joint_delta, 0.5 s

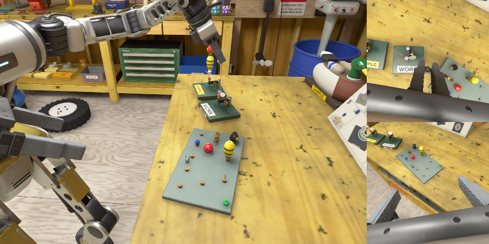R joints 50 44 -18 140 -103 88 9, 378 -102 280, 51 64 -58, 84 -52 16, 110. L joints 78 69 -55 102 -114 96 51, 498 415 237, 45 21 -87, 43 -90 0, 13. Torso joints 379. Base. Camera 654 -317 505, -30 77 -56, 94 35 -1

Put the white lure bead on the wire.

R498501500501499499499500 L542527489420488518473495 B500500500
